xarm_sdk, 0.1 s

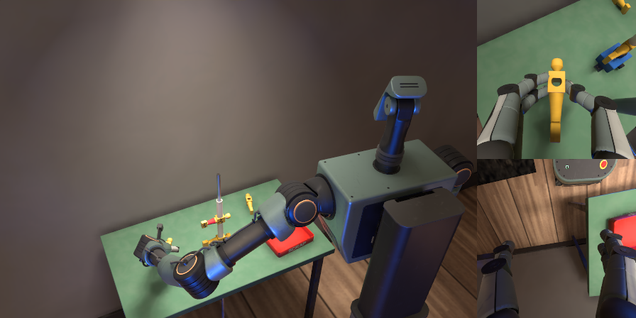R 401 -201 154, 0 0 -100, 0 100 0, 126, tips 0 -75 146, 12 74 147, -12 74 147. L 450 553 126, 59 -31 -75, -47 -88 -1, 17, tips 0 17 144, 12 -18 147, -12 -17 146. Base. Camera -681 652 1422, 74 -25 -62, -32 -95 0
right.set_servo_cartesian([400.8, -201.2, 153.6, -180.0, -0.1, -180.0])
right.set_gripper_position(850)
right.move_thumb(0.0, -74.9, 145.6)
right.move_index(11.5, 73.6, 146.7)
right.move_middle(-11.5, 73.6, 146.7)
left.set_servo_cartesian([450.0, 553.1, 125.9, -179.2, -41.5, -28.8])
left.set_gripper_position(117)
left.move_thumb(0.0, 17.2, 144.2)
left.move_index(11.5, -17.5, 146.6)
left.move_middle(-11.5, -17.0, 146.0)
base.move(0.0, 0.0, 0.0)

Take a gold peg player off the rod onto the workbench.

right.set_servo_cartesian([401.1, -201.2, 153.6, -179.9, -0.1, -180.0])
left.set_servo_cartesian([414.6, 570.8, 85.4, -178.4, -41.3, -22.8])
left.set_gripper_position(16)
left.move_thumb(0.0, -18.9, 122.2)
left.move_index(11.5, 15.6, 129.6)
left.move_middle(-11.5, 12.2, 131.7)
